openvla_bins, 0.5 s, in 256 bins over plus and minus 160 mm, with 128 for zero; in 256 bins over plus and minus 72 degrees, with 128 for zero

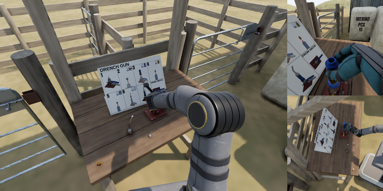R 79 -11 804, -31 5 95, 90 -29 31, 22, tips 12 21 104, 18 54 105, 3 56 105. Base. Camera 710, 0 -73 -68

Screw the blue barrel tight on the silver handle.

127 131 127 128 173 171 20 129 129 128 128 129 128 128 128 128 128 128 128
